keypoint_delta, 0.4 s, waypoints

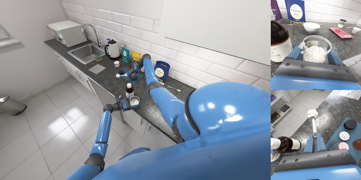R -62 571 677, -70 71 -8, -12 0 99, 13. L -3 648 415, 86 24 44, 45 3 -89, 77. Base. Head -29 50. Camera 724, 0 77 64, 100 0 0

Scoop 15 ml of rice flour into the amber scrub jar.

R499498500501503513504503487 L559524514497486525495490502 B500500500
